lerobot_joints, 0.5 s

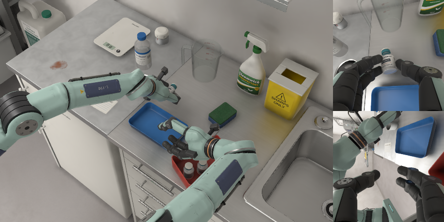R joints 18 45 13 70 8 92 43, 693 -145 180, 0 90 -44, 0 -44 -90, 39, tips 0 -31 177, 15 30 179, -15 30 179. L joints -31 64 -25 57 -34 37 114, 898 19 87, 65 7 -75, -1 -100 -10, 28, tips 0 27 176, 15 -23 178, -15 -24 178. Torso joints 504. Camera 150 -604 1202, 47 40 -78, 63 -78 -2
{"right_j1.pos": 18.3, "right_j2.pos": 44.7, "right_j3.pos": 13.0, "right_j4.pos": 69.8, "right_j5.pos": 8.1, "right_j6.pos": 91.7, "right_j7.pos": 42.8, "right_grip.pos": 25, "right_thumb_x.pos": 0.0, "right_thumb_y.pos": -31.4, "right_thumb_z.pos": 176.7, "right_index_x.pos": 15.2, "right_index_y.pos": 30.0, "right_index_z.pos": 178.5, "right_middle_x.pos": -15.2, "right_middle_y.pos": 29.8, "right_middle_z.pos": 178.7, "left_j1.pos": -31.3, "left_j2.pos": 64.4, "left_j3.pos": -25.1, "left_j4.pos": 57.2, "left_j5.pos": -34.3, "left_j6.pos": 37.1, "left_j7.pos": 114.3, "left_grip.pos": 18, "left_thumb_x.pos": 0.0, "left_thumb_y.pos": 27.2, "left_thumb_z.pos": 176.3, "left_index_x.pos": 15.2, "left_index_y.pos": -22.5, "left_index_z.pos": 178.0, "left_middle_x.pos": -15.2, "left_middle_y.pos": -23.8, "left_middle_z.pos": 178.4, "t1.pos": 504.0}

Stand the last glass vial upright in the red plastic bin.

{"right_j1.pos": 13.5, "right_j2.pos": 48.6, "right_j3.pos": 12.7, "right_j4.pos": 66.9, "right_j5.pos": 10.8, "right_j6.pos": 86.9, "right_j7.pos": 46.8, "right_grip.pos": 25, "right_thumb_x.pos": 0.0, "right_thumb_y.pos": -31.3, "right_thumb_z.pos": 176.8, "right_index_x.pos": 15.2, "right_index_y.pos": 29.9, "right_index_z.pos": 178.6, "right_middle_x.pos": -15.2, "right_middle_y.pos": 29.7, "right_middle_z.pos": 178.7, "left_j1.pos": -10.5, "left_j2.pos": 53.0, "left_j3.pos": 6.1, "left_j4.pos": 64.1, "left_j5.pos": -30.1, "left_j6.pos": 43.6, "left_j7.pos": 69.1, "left_grip.pos": 8, "left_thumb_x.pos": 0.0, "left_thumb_y.pos": 16.1, "left_thumb_z.pos": 172.9, "left_index_x.pos": 15.2, "left_index_y.pos": -15.0, "left_index_z.pos": 175.5, "left_middle_x.pos": -15.2, "left_middle_y.pos": -13.3, "left_middle_z.pos": 175.0, "t1.pos": 502.7}
